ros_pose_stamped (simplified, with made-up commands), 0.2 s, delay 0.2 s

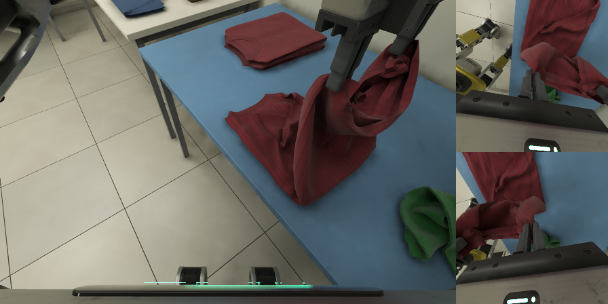R 455 -292 1074, -7 -5 -100, 59 -81 0, 6. L 361 -158 1075, -7 -5 -100, 58 -82 0, 5. Base. Head 0 56. Camera 111 0 1262, 56 0 -83, 0 -100 0
right_pose: {position: {x: 0.4555, y: -0.2921, z: 1.0739}, orientation: {x: 0.951, y: 0.307, z: -0.041, w: 0.014}}
right_gripper: {position: 0.0062}
left_pose: {position: {x: 0.3613, y: -0.1582, z: 1.0753}, orientation: {x: 0.952, y: 0.302, z: -0.042, w: 0.014}}
left_gripper: {position: 0.0049}
base: {forward: 0.0000, left: 0.0000, turn_left: 0.000}
head: {pan: 0.001, tilt: 0.979}

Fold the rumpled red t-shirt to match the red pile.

right_pose: {position: {x: 0.4245, y: -0.3007, z: 1.0750}, orientation: {x: 0.953, y: 0.299, z: -0.042, w: 0.013}}
right_gripper: {position: 0.0068}
left_pose: {position: {x: 0.3326, y: -0.1644, z: 1.0751}, orientation: {x: 0.955, y: 0.294, z: -0.044, w: 0.013}}
left_gripper: {position: 0.0065}
base: {forward: 0.0244, left: 0.0001, turn_left: 0.021}
